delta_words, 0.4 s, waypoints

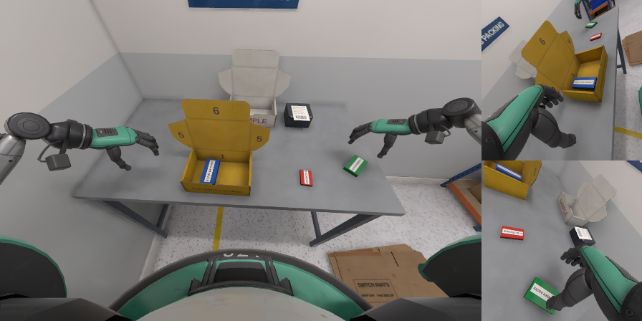R 457 439 392, 0 100 0, -71 0 70, 86, tips 14 -4 125, 21 97 126, 4 97 126, -13 98 122, -28 98 106. L -306 392 302, 5 100 7, -78 8 -62, 73, tips 15 -3 124, 21 -90 125, 4 -91 125, -13 -91 122, -27 -89 109. Base. Head 0 52. Camera 1417, 0 80 60, 100 0 0

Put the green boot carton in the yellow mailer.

R right 33 away 6 cw 2 close 1t500500500i500500500m500500500r500500500l500500500 L right 0 close 1t500499500i500500500m500501500r500500500l499496498 B500500500 E499500
